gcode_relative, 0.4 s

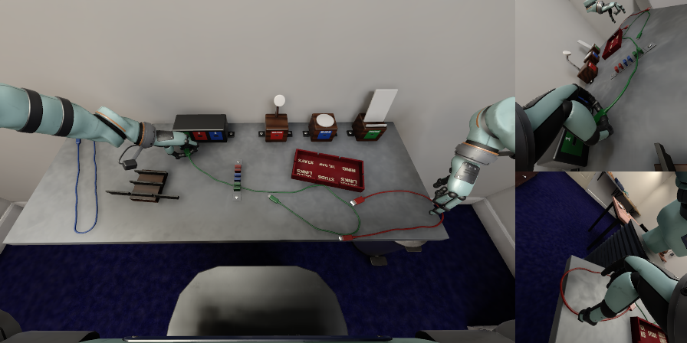R 347 -448 51, 0 0 -100, -86 51 0, 49, tips 13 -3 104, 13 81 105, 5 36 63. L 498 204 27, 7 -18 -98, -35 92 -19, 3, tips 16 -29 89, 15 -52 91, 5 -38 52. Base. Head 0 50. Camera 155 -2 513, 51 0 -86, 0 -100 0

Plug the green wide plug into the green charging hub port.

T1 G91 G1 X0.0 Y0.4 Z0.3 A0.0 B0.0 C0.0 S48.8
T2 G91 G1 X17.7 Y15.8 Z1.8 A-2.5 B-0.3 C-13.1 S0.0
